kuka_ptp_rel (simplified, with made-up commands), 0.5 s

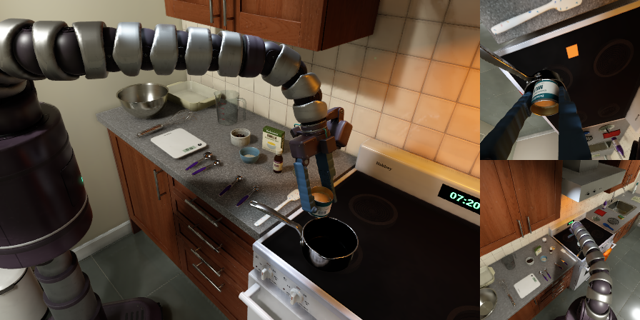R joints 25 30 -13 2 -21 23 73, 797 -191 129, 20 -32 -93, 91 41 5, 59. Torso joints 357. Camera 430 -801 688, 17 82 -55, 98 -21 0

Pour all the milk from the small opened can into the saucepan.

PTP_REL {A1 -3.43, A2 2.22, A3 5.08, A4 -3.73, A5 4.52, A6 2.18, A7 -6.26}
GRIP(49.7)
SET_torso({t1 -2.7})
